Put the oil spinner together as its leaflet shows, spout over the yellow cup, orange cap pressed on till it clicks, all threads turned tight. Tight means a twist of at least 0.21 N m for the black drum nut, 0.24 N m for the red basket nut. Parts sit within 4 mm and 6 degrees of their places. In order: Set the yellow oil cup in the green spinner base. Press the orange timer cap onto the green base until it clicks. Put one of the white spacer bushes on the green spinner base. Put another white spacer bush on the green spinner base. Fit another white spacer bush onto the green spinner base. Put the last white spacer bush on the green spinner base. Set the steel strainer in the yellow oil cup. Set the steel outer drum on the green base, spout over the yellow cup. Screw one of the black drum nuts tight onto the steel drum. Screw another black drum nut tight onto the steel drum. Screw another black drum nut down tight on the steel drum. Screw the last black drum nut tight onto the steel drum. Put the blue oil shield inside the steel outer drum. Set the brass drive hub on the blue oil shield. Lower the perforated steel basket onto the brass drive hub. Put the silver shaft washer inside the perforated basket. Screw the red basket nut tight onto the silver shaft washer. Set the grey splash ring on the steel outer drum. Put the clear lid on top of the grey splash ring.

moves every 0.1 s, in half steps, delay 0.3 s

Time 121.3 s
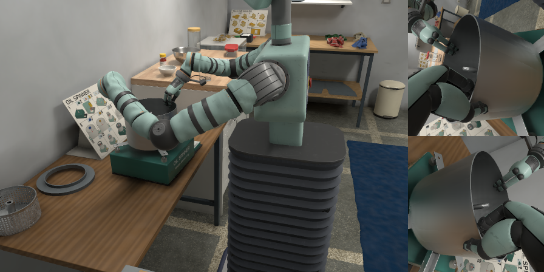C526 R460629594472593524435500424000t513534604i520542605m505541605e533607655 L427629555472593524434500424000t513465604i520457605m506457605e470609479

R503504497 L504504499
R503504497 L504504499
R503506497 L504506499
R501502499 Lt506467479i495515492m498518488
R504494499 L504494499
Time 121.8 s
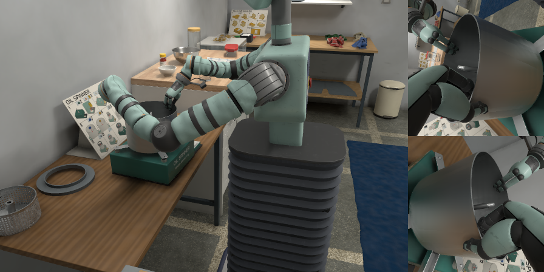C526 R461631594472593524435500424000t513534604i520542605m505541605e534609654 L427632556471593525434500424000t513465604i520457605m506457605e471610479

hold
R501494499
hold
hold
hold
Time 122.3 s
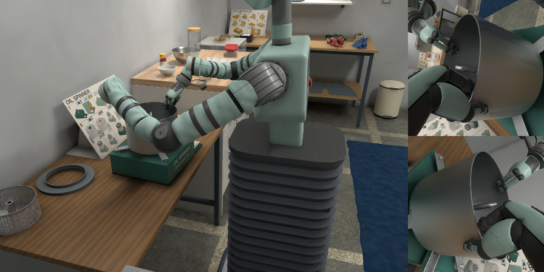C526 R461633594472593524435500424000t513534604i520542605m505541605e534610654 L427633555471592525434500424000t513465604i520458605m505457605e471611480

Rt502532482i495485492m498486491 Lt505469481i495514493m499516489
R501498499t500516493i498492497m499493496 L503496500500500500500t502484493i498507497m499508495
Rt500499500i499500500m499500500 Lt500501500i499500500m500501500
Ri500501500m500501500 Li500499500m500499500
Rt500499500i500503501m500502500 Lt500501500i500498500m500498500
Rt500499499i500503500 L501498499i500498500m500498500
Rt500498500i500504500m500503500 Lt500502500i500496500m501497500
Rt500492500i500510500m500510500 Lt500509500i500491500m501491500
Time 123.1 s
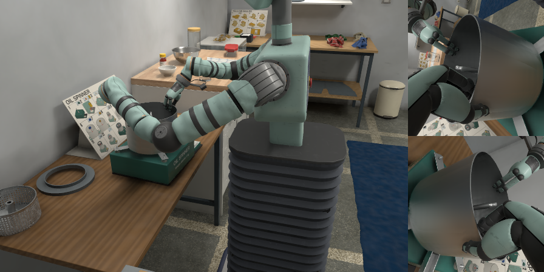C526 R461633594472593524435500424000t513531605i520542606m505542606e534610654 L427633556471593525434500425000t513468604i521456605m504456605e471611480

Rt500490500i500513500m500512500 Lt500511500i500490500m501491500
Rt500494500i500509500 Lt500507500m500493500
Rt500498500 Li499496500
hold
hold
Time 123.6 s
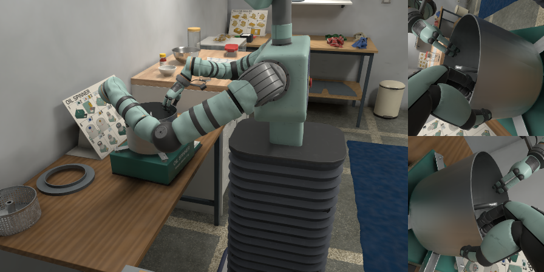C526 R461633594472593524435500424018t512523604i520554606m505553605e534610654 L427633556471593525434500424017t512476604i521447605m505447605e471611480

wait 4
R503498500
hold
hold
R500492500 L503492500
R501472501 L503474500500498500500
R501450504t500498500i500502500m500503500 L501452499499494499500
R495438518t500492500i500508500m500508500 L503432494497484494500
R489440538t500493500 L505422487496476493500
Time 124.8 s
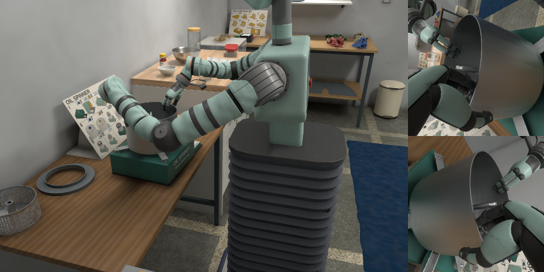C526 R460632594472593524435500424021t512523604i520556606m505556605e534609654 L427632556471593525435500424021t513477604i520444605m505445605e471611480

R480468563500502500500 L511432465496474493500
R473500581499504499500 L517452440496472493500
R471524589497504497500 L519474418495468491500
R471540589499504496500e525520506 L519492404496468490500
R470548590499504496500 L520506400497468489500
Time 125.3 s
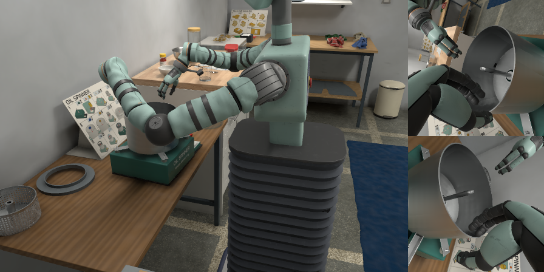C526 R457621605473593524434500425035t512516604i520563606m505563606e534600659 L428615550472595516450500413021t512477604i520444605m505445605e468602474

R473548590499504496500 L520516400496466487500e546508417
R476546590500506497500 L520522403499466487500
R476552590500506497500 L523528403499466487500
R477560586499504496500 L525538407499466487500
R479568576499504496500 L526546411499466487500
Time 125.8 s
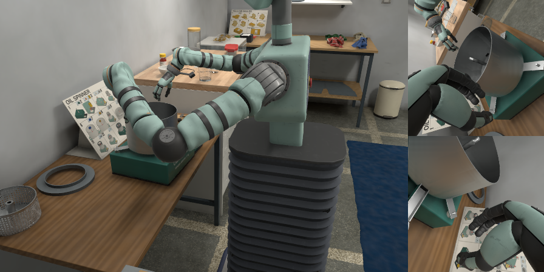C526 R448633631478595522432501427036t512515604i520564606m505564606e540603661 L433616524478597505480500402021t512477604i520444605m505445605e476601450

R483580563500506497500 L526550414499466487500e572514442
R486588552500506497500 L526550414500468489500e573514449
R491594537500504497500 L527552416500468489500e576514455
R495596524500504497500 L526554417500466489500
R498580513500504497500 L526556423502466490500
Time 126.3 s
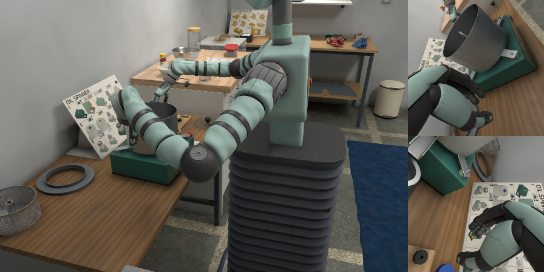C526 R442652652483596521428502430036t512515604i520564606m505564606e538608658 L440628499488599500513501401021t512477604i520444605m505445605e495604430

R501556501 L526556428502470490500
R502528496 L518550447502476493500
R501508499 L510540471501484496500
R500500500500500500500 L506520489
L501504499499498499500
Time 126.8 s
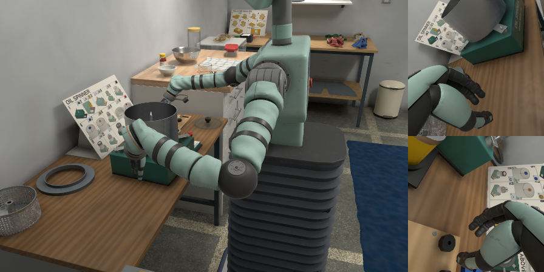C526 R441673657486597520427503432036t512515604i520564606m505564606e532615649 L447642479498600500541501409021t512477604i520444605m505445605e517608419

L501498501
hold
R504498499
R503512497
R501528499
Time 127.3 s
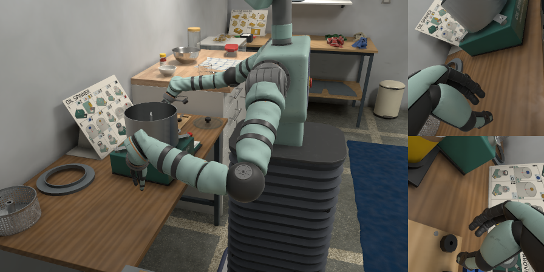C526 R441674657486597520427503432036t512515604i520564606m505564606e531615648 L448648475500600500547500412021t512477604i520444605m505445605e521610419

R501532499499500499500
R501528499t500503500i500496500m500497500
R503526500t500505500i500494500m500494500
R503524500t500505500i500494500
R503512500t500504500i500493500m500494500
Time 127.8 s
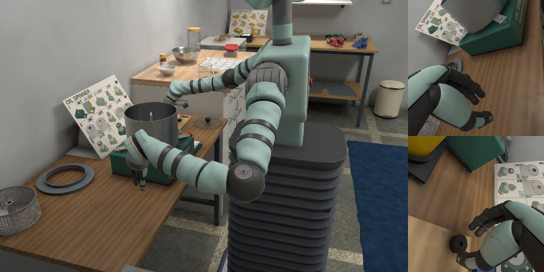C526 R441681656486597519427503432035t512516604i520564606m505564606e529616645 L448648475500600500547500412021t512477604i520444605m505445605e521610419

Rt500504500i500493500m500494500
Rt500499500i500495500m500494500
Rt500502499i500497499m500499499
Rt501507498i499497498m500499498
Rt501510498
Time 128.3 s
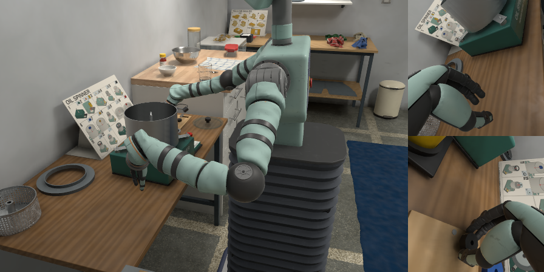C526 R441685656486597519427503432023t512520605i520556606m505556606e526617642 L448648475500600500547500412021t512477604i520444605m505445605e521610419

Rt501508499i499496499m500498499
hold
R503484500t501510498i499493499m500495499
R501462501t501514497i499491498m500493498
R503442500t501515496
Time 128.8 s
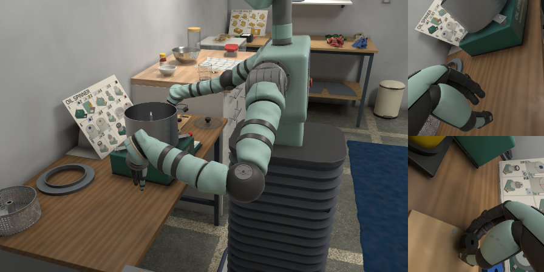C526 R441685656486597519427503432022t513521604i520555605m505556605e526617642 L448648475500600500547500412021t512477604i520444605m505445605e521610419

R504428499t502516496i499491497m500493498
R503420500
R501420501500500500500
R501420501
R501418499
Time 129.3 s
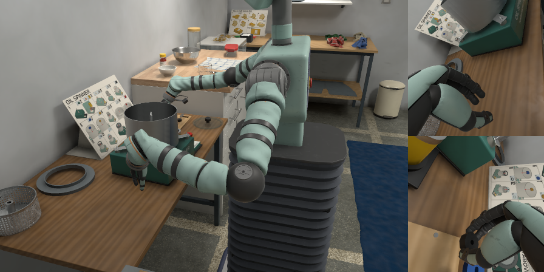C526 R441672656486597520426504432020t512521604i521554606m505554605e531615648 L448648475500600500547500412021t512477604i520444605m505445605e521610419

R501420499
R503422500
R501430501
R501446501
R503464500
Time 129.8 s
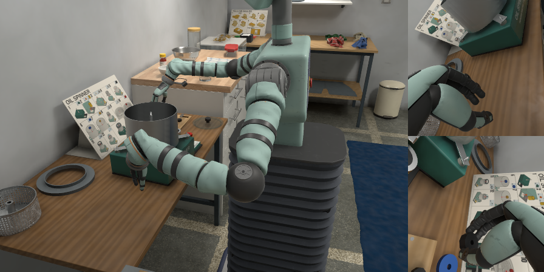C526 R441650656486597520426504432020t512521604i521554605m505554605e534608656 L448648475500600500547500412021t512477604i520444605m505445605e521610419

hold
R503494500
hold
hold
R502494493500498500500
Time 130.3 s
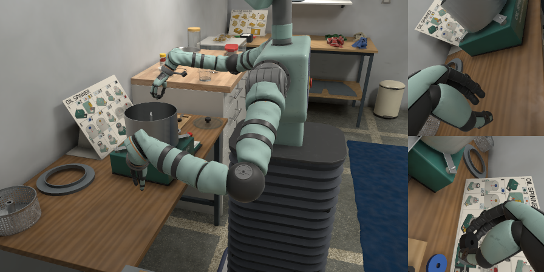C526 R441640656486597520427504432020t512521604i521554605m505554605e534603658 L448648475500600500547500412021t512477604i520444605m505445605e521610419

R501478466500490500500
R502446415500472500500
R514410359499450501500
R545380313499426501500
R586364292499406499500e459462486
R623372310499398499500e457468481
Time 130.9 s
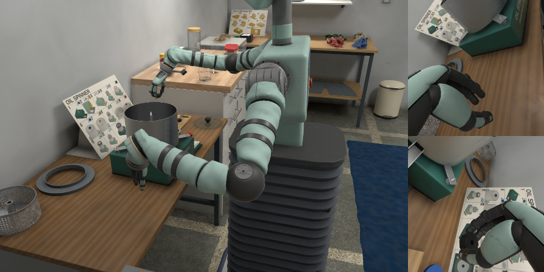C526 R441637651485597519431504428020t512521604i521554605m505554605e533601658 L448648475500600500547500412021t512477604i520444605m505445605e521610419

R635398354499402499500e465476481
R622428405499418496500e472482482
R592454445497440494500e482490487
R553476474497464497500e489496491
R521490491
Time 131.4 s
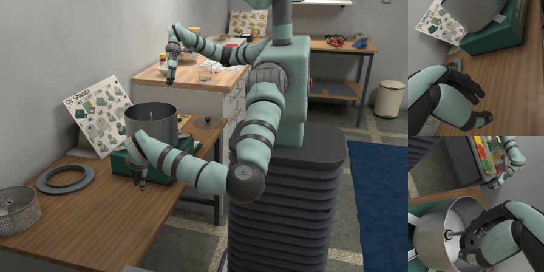C526 R461605601474597504502504400020t512521604i521554605m505554605e524593655 L448648474500600500547500412021t512477604i520444605m505445605e521610419

hold
hold
R504496502499500499500
hold
R503502503
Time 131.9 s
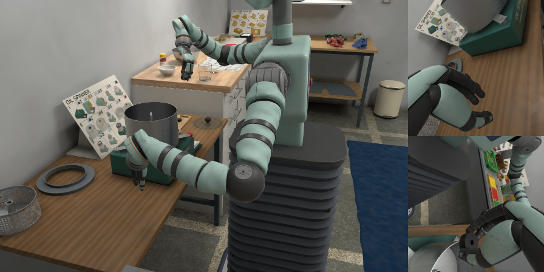C526 R478597590476597494539504408020t512521604i521554605m505554605e522591654 L448648475500600500547500412021t512477604i520444605m505445605e521610419

R501522501
R501544501
R503568503
R503588503
R504596502e527576482
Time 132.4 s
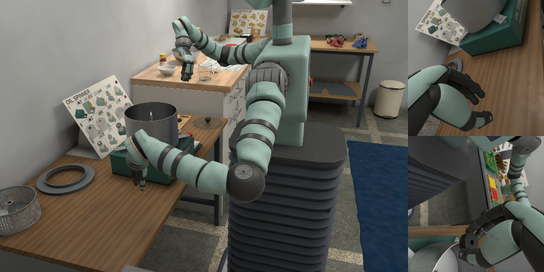C526 R478599590476597493539503408020t512521604i521554605m505554605e522593654 L448648475500600500547500412021t512477604i520444605m505445605e521610419

R504596502t503516495e530576477
R504596502e532570475
R504594502e535564472
R504594502e535560470
R504588502e530552468
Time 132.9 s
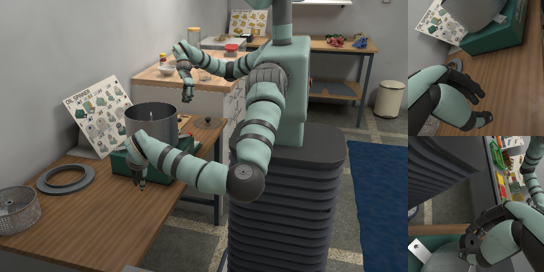C526 R478624590477597493539503408020t513521604i521554605m505554605e530611650 L448648475500600500547500412021t512477604i520444605m505445605e521610419

R503572500e523542472
R503550500e516528479
R503524500500498500500e507514490
Re500502497
R503496500501500501500
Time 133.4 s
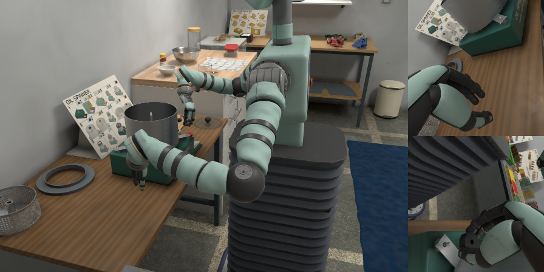C526 R478647590477597493539503408020t514522604i521554606m505554605e539627642 L448648475500600500547500412021t512477604i520444605m505445605e521610419

hold
hold
hold
hold
R501498504
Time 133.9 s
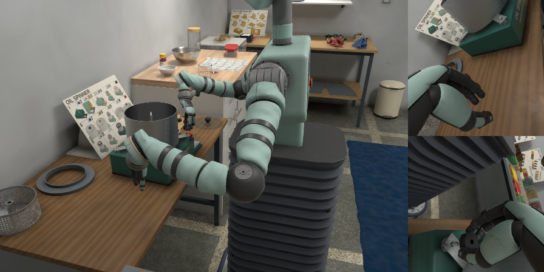C526 R478652590477597493540503408020t514522604i521554606m505554605e540628641 L448648475500600500547500412021t512477604i520444605m505445605e521610419

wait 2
Rt501515496i498490497
R500500500502500493500
R499504499503500489500
R500508500503500492500
R503510500
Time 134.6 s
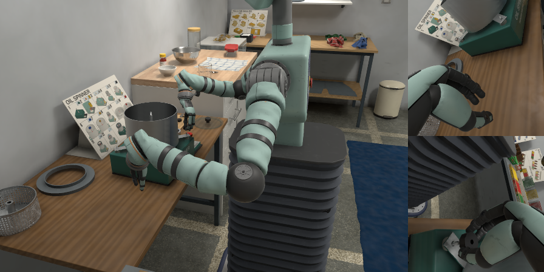C526 R478652590477597493539503408020t514522604i521554606m505554605e540628641 L448648475500600500547500412021t512477604i520444605m505445605e521610419

R503512500
R503512500500500500500
R503508500
hold
R501498501 L501496501
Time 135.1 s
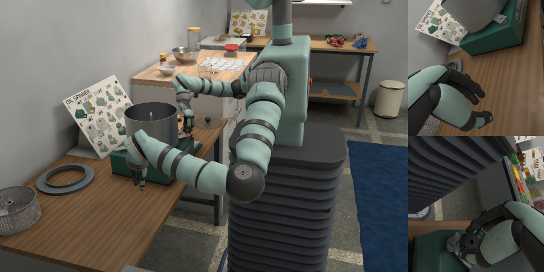C526 R478655590483598495540503408020t513522604i521554606m505554605e538627640 L448648475500600500547500412021t512477604i520444605m505445605e521610419

hold
hold
R501502501
R501506501
hold
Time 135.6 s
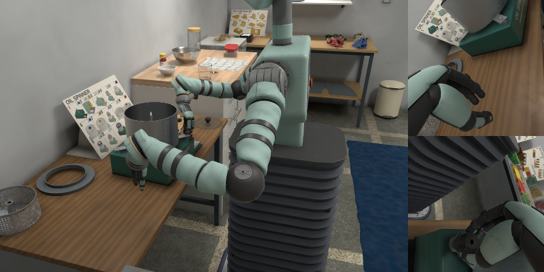C526 R478657590483598495540503408020t513522604i521554606m505554605e538628640 L448648475500600500547500412021t512477604i520444605m505445605e521610419

hold
Rt500512497i498493498m500495498
Rt500504499i499497499m500498499
Rt500499500i500501500m500501500
Rt500499500m500501500
Rt500498500i500501500m500502500
Rt500498500i500502500m500502500
Rt500497500i500503500m500503500
Rt500498500
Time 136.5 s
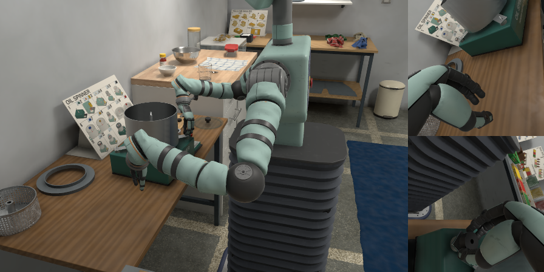C526 R477658590483598495540503408024t513520604i521557606m505556605e538628640 L448648475500600500547500412021t512477604i520444605m505445605e521610419

Rt500499500i500503500m500502500
hold
R506498506t500501500i499501500
R519498523
R528496537i499499500
R504496516t499500500
R473498487e472502477
R454498481m500494498
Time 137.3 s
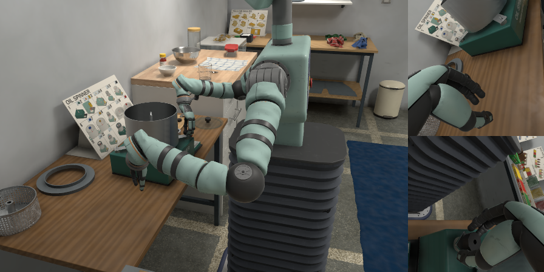C526 R478658591483598495540503408030t513518604i521561606m505560606e540628641 L448648475500600500547500412021t512477604i520444605m505445605e521610419

R449498485m499493498
R482498470i499495499
R522498457m499500500
R537496484m500501500
R535496519m500502501
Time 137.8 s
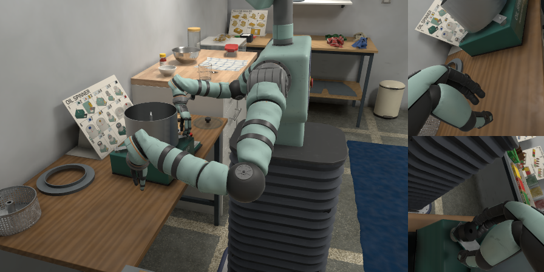C526 R474658591483598495540502408032t513518604i521566606m506561605e534627638 L448648475500600500547500412021t512477604i520444605m505445605e520610419

R539498518
R544498508t506504500i500501500
R525496529t507508500e522502515
R498496549t505509500
R475500524t501503500
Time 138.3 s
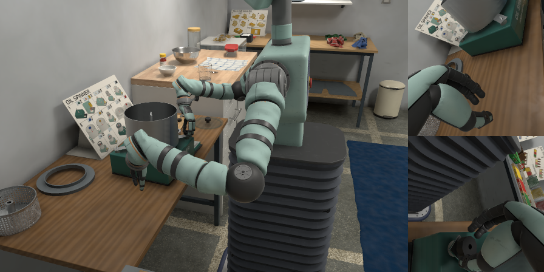C526 R480658588482598496540503408035t508512604i520560605m505560605e540629640 L448648475500600500547500412021t512477604i520444605m505445605e521610419

R462500486t499500500
R451498481m500497499
R451498486m500495499
R484498471t499499500i499495500m500497499
R522496457i499493499m500499500
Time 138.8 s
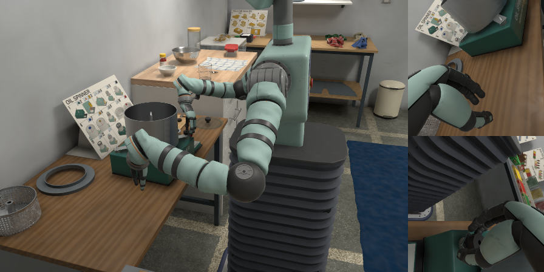C526 R478658593483598495540502408030t514520605i520561605m506565606e539628640 L448648475500600500547500412021t512477604i520444605m505445605e521610419

R537496484i500498500
R535496519e531508515
R539498518e534510515
R545498507t506504500e532510513
R525498529t507508500
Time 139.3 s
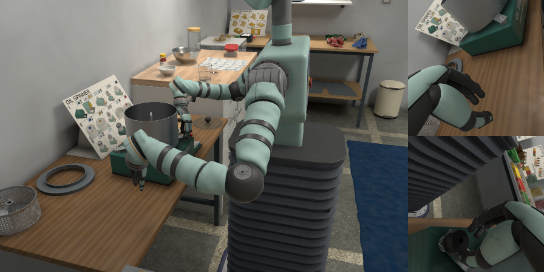C526 R476658586483598496540503408030t509517604i520559605m506560605e536629637 L448648475500600500547500412021t512477604i520444605m505445605e521610419

R498498549t505509499
R474498525t501503500
R462498486t499500500
R451498481t498499500
R451498486
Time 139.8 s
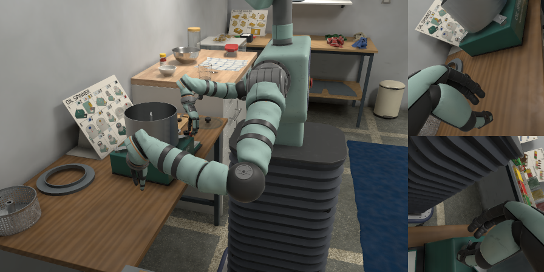C526 R482658594482598495540503408028t514519605i520560606m506560605e543629643 L448648475500600500547500412021t512477604i520444605m505445605e521610419

R484498471m499497499
R522498457i499494499e507518482
R537496484m500501500
R535496519i499500500m500501500
R539498518i500501500
